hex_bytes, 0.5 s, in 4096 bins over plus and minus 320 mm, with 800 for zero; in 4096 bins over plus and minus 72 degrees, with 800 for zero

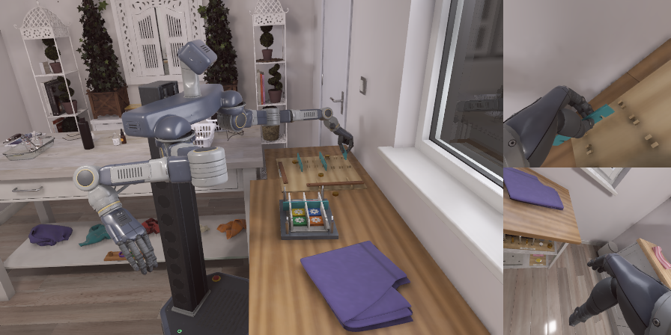R -328 552 727, 0 100 0, 79 0 -61, 96, tips 15 -12 123, 21 106 124, 4 106 125, -13 107 122, -28 104 102. L 470 677 1730, 0 100 0, -100 0 6, 1, tips 15 -39 124, 23 -55 125, 6 -55 125, -10 -42 56, -22 -42 51. Base. Camera 755, -2 40 92, 100 5 0

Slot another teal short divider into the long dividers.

7FF7FE800800800800000800800800800800800800800800800800800800800800AC695875480A80C9D9FFF8008008008008008008008008008007F57FD800800800800800800
